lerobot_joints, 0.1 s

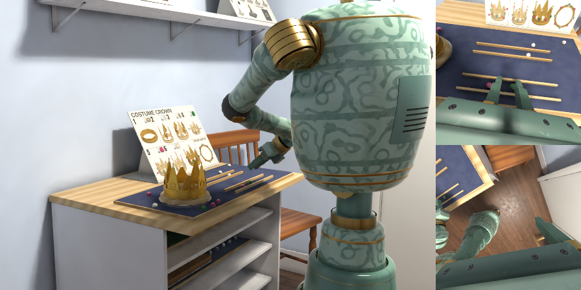R joints 49 86 -25 115 149 -140 82, 351 -448 370, 0 0 -100, 0 -100 0, 110. L joints 63 -8 -109 80 57 -120 -27, 443 -54 85, 72 23 -65, 21 -97 -11, 28. Torso joints 371. Base. Camera -686 1143 438, 73 -66 -17, -67 -74 0
{"right_j1.pos": 49.2, "right_j2.pos": 85.5, "right_j3.pos": -24.5, "right_j4.pos": 115.2, "right_j5.pos": 149.3, "right_j6.pos": -140.0, "right_j7.pos": 82.4, "right_grip.pos": 100, "left_j1.pos": 63.1, "left_j2.pos": -8.3, "left_j3.pos": -109.0, "left_j4.pos": 79.8, "left_j5.pos": 57.5, "left_j6.pos": -120.3, "left_j7.pos": -27.4, "left_grip.pos": 25, "t1.pos": 371.0, "forward.pos": 0.0, "left.pos": 0.0, "turn_left.pos": 0.0}

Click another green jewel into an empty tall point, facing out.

{"right_j1.pos": 49.1, "right_j2.pos": 85.5, "right_j3.pos": -24.5, "right_j4.pos": 115.2, "right_j5.pos": 149.2, "right_j6.pos": -139.9, "right_j7.pos": 82.4, "right_grip.pos": 100, "left_j1.pos": 61.1, "left_j2.pos": -10.5, "left_j3.pos": -111.5, "left_j4.pos": 75.4, "left_j5.pos": 51.3, "left_j6.pos": -117.0, "left_j7.pos": -21.8, "left_grip.pos": 25, "t1.pos": 371.3, "forward.pos": 0.0, "left.pos": -0.1, "turn_left.pos": 0.0}
